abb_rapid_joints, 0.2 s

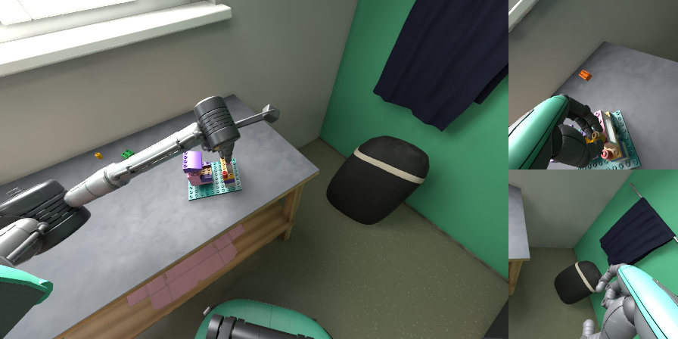R joints 63 113 -17 138 103 -71 41, 380 -298 355, 1 0 -100, 100 0 1, 28, tips 16 17 107, 16 76 108, 7 43 74, -10 40 66, -22 40 59. L joints 53 43 -50 124 21 -110 83, 496 179 120, 1 1 -100, -83 -55 -1, 7, tips 16 -36 124, 24 -59 125, 6 -57 125, -10 -43 56, -22 -42 51. Torso joints 172. Base. Head 12 40. Camera 175 18 507, 59 16 -79, 20 -98 -5
T_ROB_R: MoveAbsJ [62.6,112.8,-17.0,138.4,102.8,-71.5,40.5], vmax, fine, tool0;
T_ROB_R: g_MoveTo 27.5;
T_ROB_R: Set_thumb [16.0,17.2,106.7];
T_ROB_R: Set_index [16.3,76.1,107.7];
T_ROB_R: Set_middle [6.6,43.4,74.2];
T_ROB_R: Set_ring [-9.7,40.1,66.1];
T_ROB_R: Set_little [-21.7,39.6,59.2];
T_ROB_L: MoveAbsJ [53.1,42.6,-50.3,123.7,21.1,-109.6,83.3], vmax, fine, tool0;
T_ROB_L: g_MoveTo 6.9;
T_ROB_L: Set_thumb [15.6,-35.8,123.9];
T_ROB_L: Set_index [23.9,-58.8,124.6];
T_ROB_L: Set_middle [6.2,-56.5,124.7];
T_ROB_L: Set_ring [-10.2,-42.6,56.0];
T_ROB_L: Set_little [-22.1,-42.2,51.0];
Set_torso [172.1];
Set_base [0.0,0.0,0.0];
Set_head [12.0,39.9];

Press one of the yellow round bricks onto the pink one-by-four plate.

T_ROB_R: MoveAbsJ [62.4,112.7,-16.8,138.3,102.7,-71.5,40.6], vmax, fine, tool0;
T_ROB_R: g_MoveTo 27.7;
T_ROB_R: Set_thumb [15.3,16.7,106.7];
T_ROB_R: Set_index [16.3,75.7,107.7];
T_ROB_R: Set_middle [6.6,43.1,73.6];
T_ROB_R: Set_ring [-9.7,40.1,65.9];
T_ROB_R: Set_little [-21.5,39.6,59.2];
T_ROB_L: MoveAbsJ [52.4,42.8,-50.6,123.5,20.6,-108.8,83.6], vmax, fine, tool0;
T_ROB_L: g_MoveTo 0.0;
T_ROB_L: Set_thumb [16.6,-51.8,118.4];
T_ROB_L: Set_index [21.9,-50.3,121.6];
T_ROB_L: Set_middle [5.8,-49.9,121.8];
T_ROB_L: Set_ring [-10.6,-42.1,55.8];
T_ROB_L: Set_little [-21.7,-42.2,50.9];
Set_base [-0.1,0.0,0.0];
